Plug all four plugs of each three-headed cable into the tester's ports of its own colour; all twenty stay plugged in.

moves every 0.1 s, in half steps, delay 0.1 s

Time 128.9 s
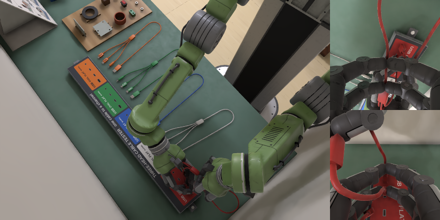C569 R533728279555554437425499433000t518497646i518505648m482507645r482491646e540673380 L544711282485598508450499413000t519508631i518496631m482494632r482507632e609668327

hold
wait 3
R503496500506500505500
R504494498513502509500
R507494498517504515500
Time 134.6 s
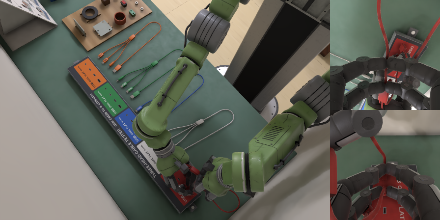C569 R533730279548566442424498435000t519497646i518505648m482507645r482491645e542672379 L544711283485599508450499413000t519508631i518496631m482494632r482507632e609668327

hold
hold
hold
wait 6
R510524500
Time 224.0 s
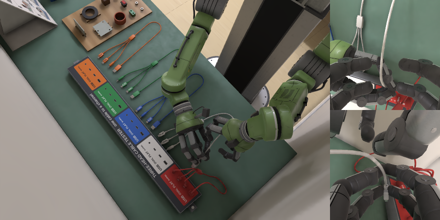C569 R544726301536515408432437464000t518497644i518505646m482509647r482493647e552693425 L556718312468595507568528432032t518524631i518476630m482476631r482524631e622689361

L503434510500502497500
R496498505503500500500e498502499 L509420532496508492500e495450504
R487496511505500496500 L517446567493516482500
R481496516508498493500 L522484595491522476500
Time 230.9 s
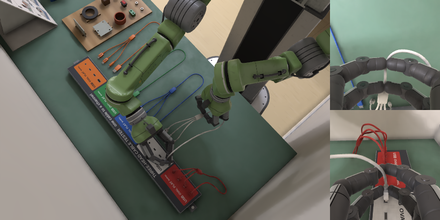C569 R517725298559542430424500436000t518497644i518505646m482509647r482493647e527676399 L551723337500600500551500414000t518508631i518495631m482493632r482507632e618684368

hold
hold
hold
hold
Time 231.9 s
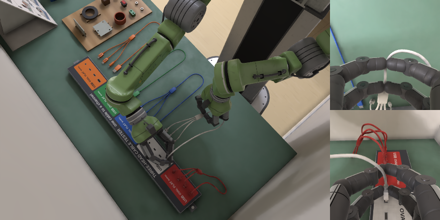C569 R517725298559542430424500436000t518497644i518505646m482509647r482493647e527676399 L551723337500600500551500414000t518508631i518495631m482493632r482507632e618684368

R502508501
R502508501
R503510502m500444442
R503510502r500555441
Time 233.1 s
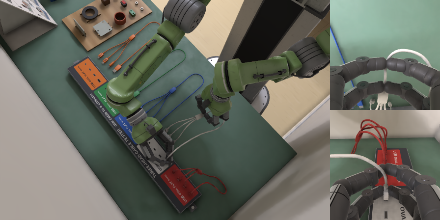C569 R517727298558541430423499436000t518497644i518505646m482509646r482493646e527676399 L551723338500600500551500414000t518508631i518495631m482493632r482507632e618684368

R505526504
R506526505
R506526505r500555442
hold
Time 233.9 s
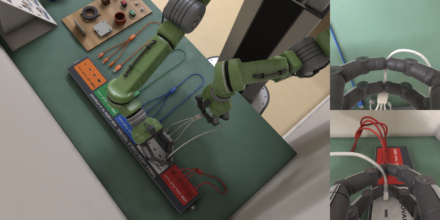C569 R517728298558542430423500436000t518497644i518505646m482509646r482493646e526676398 L551723338500600500551500414000t518508631i518495631m482493632r482507632e618684368

R503502502
R503502502
hold
Rt500532475i500451452m500447451r500552451
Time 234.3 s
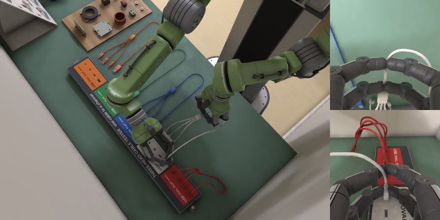C569 R517728298558542430423500436000t518497644i518505646m482509646r482493646e527676398 L551723338500600500551500414000t518508631i518495631m482493632r482507632e618684368

Rt500500498i500479486m500476485r500524485
Rt500468503i500517502m500511498r500489498
Rt500468503i500522505
Rt500466502m500511498r500488498
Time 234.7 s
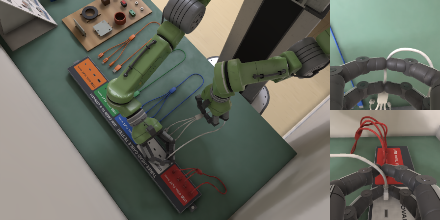C569 R517729298559542430423500436023t518474647i518512647m482514644r482488644e527676398 L551723337500600500551500414000t518508631i518495631m482493632r482507632e618684368

Rt500480500i500524504m500516500r500484501
Ri500521500m500512502r500487502
Rt500496499i500520499m500507502r500491502
Ri500519498r500497502
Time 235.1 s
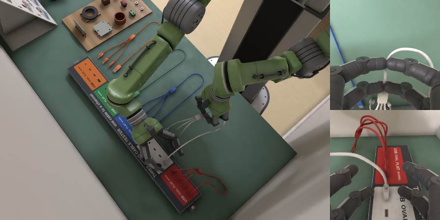C569 R517729298559542430424500436069t518454647i518539650m482529646r482473646e527676399 L551723338500600500551500414000t518508631i518495631m482493632r482507632e618684368

Ri500518496m500499501
hold
hold
hold
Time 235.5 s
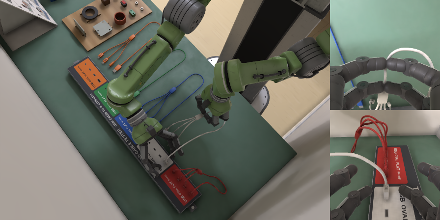C569 R517729298559542430424500436086t518454647i518556647m482528647r482472647e527676399 L551723337500600500551500414000t518508631i518495631m482493632r482507631e618684368

R489488519 L494462495495500506500
R474478535i500501500 L482428484492502514500
R460470550 L469418467491508516500
R457466555 L460436453493514512500
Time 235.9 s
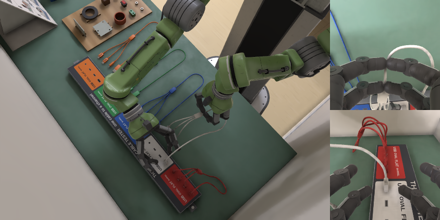C569 R512725304558542430423500436088t518454647i518557646m482528647r482472647e526676402 L547712334492600496549500413000t518508631i518495631m482493632r482507632e616680367

R453464560 L447460436495520506500
R450466558e491496516 L440484426498526503500e443460456
R440472551501504498500 L441498425499526502500t500492495i500512492m500513492r500487492
R433480537500512500500 L445504432499524502500t500491494i500514491m500515490r500485491
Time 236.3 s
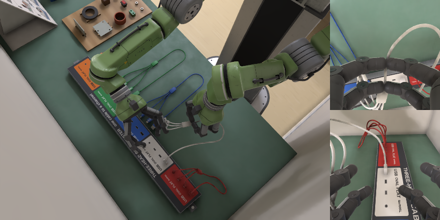C569 R501718316557542430422500437088t518454647i518558646m482528647r482472647e523675408 L536707320489599496534500406000t518508631i518495631m482493632r482507632e605673358

R427496521500518500500e472488507 L449508438499520502500t500489493i500516489m500517489r500484489
R423506503500524500500e468486499 L451508442499518502500t500488492i500518487m500519487r500482487
R422512492502528501500 L451508442499518502500t500487491i500520486m500521486r500480486
R426514490502528501500 L455508447499516502500t500486490i500521484m500522484r500479484
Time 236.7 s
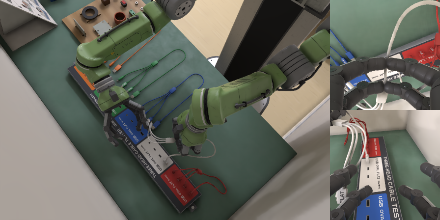C569 R485719317546542422414501450088t518454647i518558646m482528647r482472647e518673409 L525709307489599498521500402000t518508631i518495631m482493632r482506631e594669349

R453508493500518503500 L470504466
R482502497 L491502488498504503500
Lt500487491i500519486m500520486r500481486
Lt500491494i500513491m500515491r500486491
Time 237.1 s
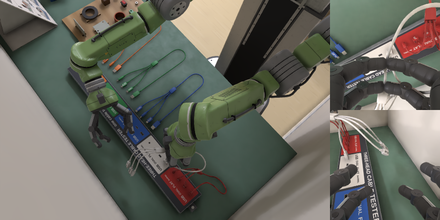C569 R478721316539542418410500457088t518454647i518558646m482528647r482472647e516673409 L521710302488599498516500401000t518508631i518495631m482493632r482506631e591667346

Lt500493495i500511493m500512493r500489493
hold
hold
R503500500
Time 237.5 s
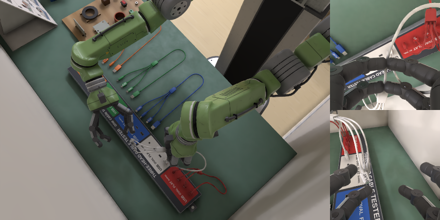C569 R478721316539543418410500457088t518454647i518558646m482528647r482472647e516673409 L521710303488599498516500401000t518508631i518495632m482493632r482506632e591667346

R504498501
hold
hold
hold
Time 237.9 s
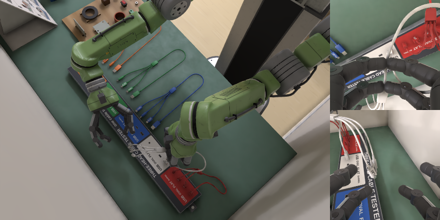C569 R478721316539543418410500457088t518454647i518558646m482528647r482472647e516673409 L521710303488599497516499401000t518508631i518495632m482493632r482506632e591667346

R503498500
hold
hold
hold
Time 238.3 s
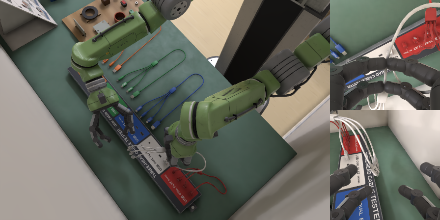C569 R478721316539543418410500457088t518454647i518558646m482528647r482472647e516673409 L521710302488599498516500401000t518508631i518495632m482493632r482506632e591667346

hold
hold
hold
hold
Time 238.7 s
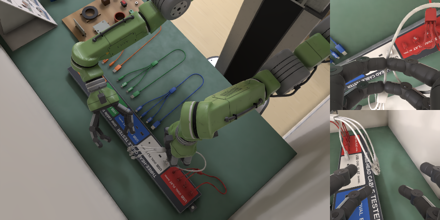C569 R478721316539543418410500457088t518454647i518558646m482528647r482472647e516673409 L521710303488599497516499401000t518508631i518495632m482493632r482506632e591667346

R523496482509504502500
R544496463518510503500
R558494451522514504500 L504498501502500501500
R555494456522512504500
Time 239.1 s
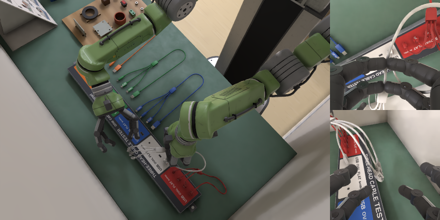C569 R485721310534551421408502462088t518454647i518558646m482528647r482472647e523674408 L521710303488599498516500401000t518508631i518495632m482493632r482506632e591667346

R536496472513508502500 L503498500
R514498491
hold
R500498503500500500500
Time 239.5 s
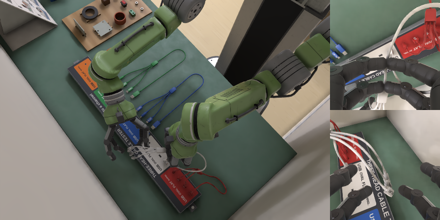C569 R489720306530556423406504466088t518454647i518558646m482528647r482472647e526673407 L521710302488599498516500401000t518508631i518495632m482493632r482506632e591667346

hold
hold
hold
hold
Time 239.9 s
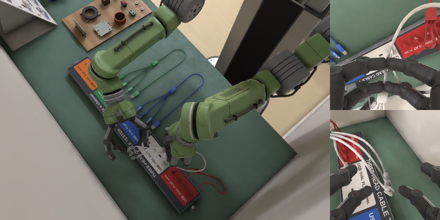C569 R489720306530556423406504466088t518454647i518558646m482528647r482472647e526673407 L521710302488599498516500401000t518508631i518495632m482493632r482506632e591667346

hold
R506506495499502512500
R510512490497504525500
R513514485495506531500
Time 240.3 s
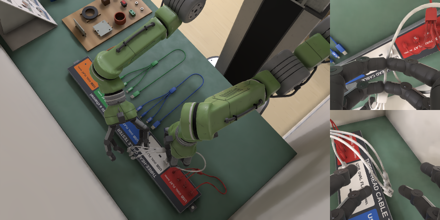C569 R490722305525558422406496467088t518454647i518558646m482528647r482472647e529675408 L521710302488599498516500401000t518508631i518495632m482493632r482506632e591667346

R513512485495508531500
R515514486495508531500
R512514487494506528500
R509508492496504519500
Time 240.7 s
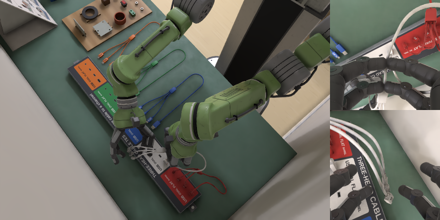C569 R492725302509558419407475472088t518454647i518558646m482528647r482472647e536679411 L521710302488599498516500401000t518508631i518495632m482493632r482506632e591667346

hold
hold
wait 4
R502498504
hold
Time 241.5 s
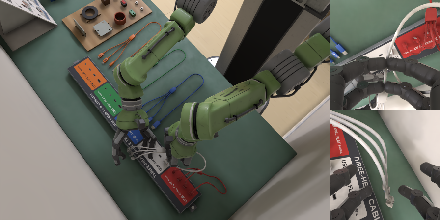C569 R492725301506558419408471473088t518454647i518558646m482528647r482472647e537680412 L521710302488599498516500401000t518508631i518495632m482493632r482506632e591667346

hold
hold
R500494503
R498490506
hold
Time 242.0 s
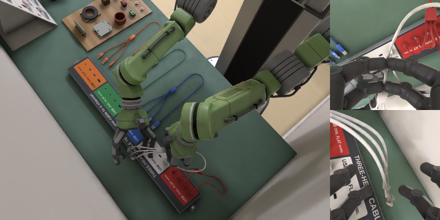C569 R492725302506558419408471473088t518454647i518558646m482528647r482472647e537680412 L521710302488599498516500401000t518508631i518495632m482493632r482506632e591667346

R500494503
hold
hold
hold
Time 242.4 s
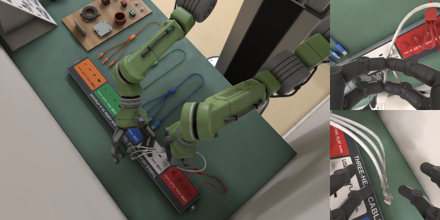C569 R491724302506558419408471473088t518454647i518558646m482528647r482472647e537680412 L521710302488599498516500401000t518508631i518495632m482493632r482506632e591667346

Rm500492500r500510500
Rm500486501r500515501
Rm500485501r500515500
Rm500486499r500513499
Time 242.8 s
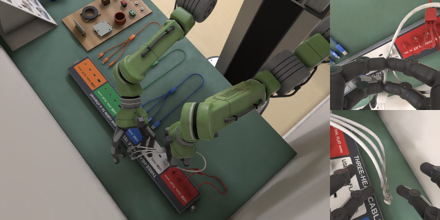C569 R491724302506558419408471473088t518454647i518558646m482520647r482482648e537680412 L521710302488599498516500401000t518508631i518495632m482493632r482506632e591667346

Rm500491499
hold
Rm500495499r500504499
Rm500492498r500506499
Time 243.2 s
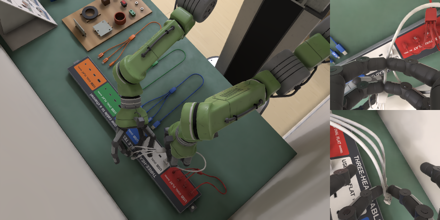C569 R491724302506558419408471473088t518454647i518558646m482511647r482490647e537680412 L521710302488599498516500401000t518508631i518495632m482493632r482506632e591667346

Rm500490497r500507498
Rm500489496r500509498
Rm500488495r500510497
Rm500487494r500512496
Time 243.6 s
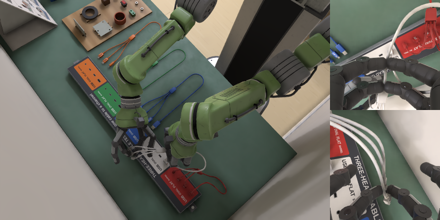C569 R491724302506558419408471473088t518454647i518558646m482509648r482490648e537680412 L521710302488599498516500401000t518508631i518495632m482493632r482506632e591667346

hold
R504498511
R509498519
R511498526
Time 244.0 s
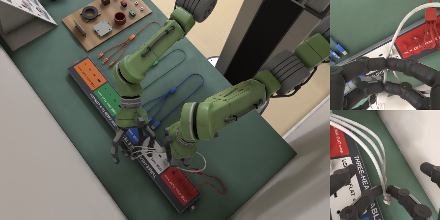C569 R492724303506558419408471473088t518454647i518558646m482509647r482491648e538680414 L521710302488599498516500401000t518508631i518495632m482493632r482506632e591667346

R511498523
R508498516
hold
hold
